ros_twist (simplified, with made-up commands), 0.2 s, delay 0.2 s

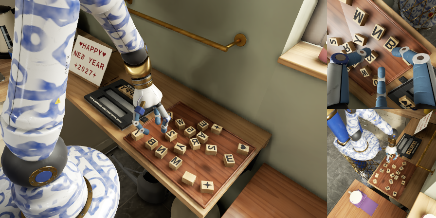R 397 8 78, 4 -32 -94, -10 94 -33, 48, tips 0 -32 147, 28 16 147, -28 16 147. Base. Camera 20 -359 605, 57 51 -65, 69 -72 4

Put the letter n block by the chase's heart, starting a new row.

twist: {linear: {x: -0.028, y: -0.076, z: -0.026}, angular: {x: -0.03, y: 0.00, z: 0.03}}
gripper: {position: 0.049}
thumb: {thumb_x: 0.000, thumb_y: 0.000, thumb_z: 0.000}
index: {index_x: 0.000, index_y: 0.000, index_z: 0.000}
middle: {middle_x: 0.000, middle_y: 0.000, middle_z: 0.000}
cmd_vel: {linear: {x: 0.000, y: 0.000}, angular: {z: 0.00}}
